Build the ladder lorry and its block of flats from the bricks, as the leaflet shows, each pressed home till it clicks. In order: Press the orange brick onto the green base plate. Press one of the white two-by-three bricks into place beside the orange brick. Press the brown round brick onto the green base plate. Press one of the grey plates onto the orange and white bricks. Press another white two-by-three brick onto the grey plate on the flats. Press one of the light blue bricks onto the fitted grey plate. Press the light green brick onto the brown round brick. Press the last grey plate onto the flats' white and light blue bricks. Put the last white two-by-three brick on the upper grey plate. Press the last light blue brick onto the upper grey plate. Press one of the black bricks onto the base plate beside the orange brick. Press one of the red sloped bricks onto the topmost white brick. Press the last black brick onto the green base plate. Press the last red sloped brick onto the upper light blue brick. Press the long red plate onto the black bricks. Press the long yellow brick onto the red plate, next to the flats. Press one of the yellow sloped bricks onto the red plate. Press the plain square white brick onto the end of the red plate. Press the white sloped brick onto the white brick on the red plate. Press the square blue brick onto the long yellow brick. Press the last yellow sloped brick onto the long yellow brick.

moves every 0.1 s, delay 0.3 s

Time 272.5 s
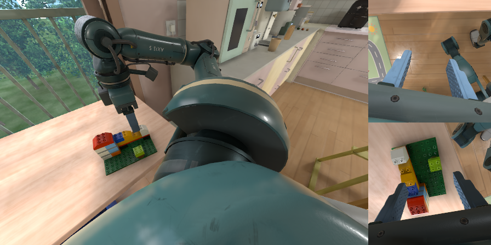C544 R461566318498600501551502414070e517534363 L401556214500600500586500551055e416508141 E429545

done
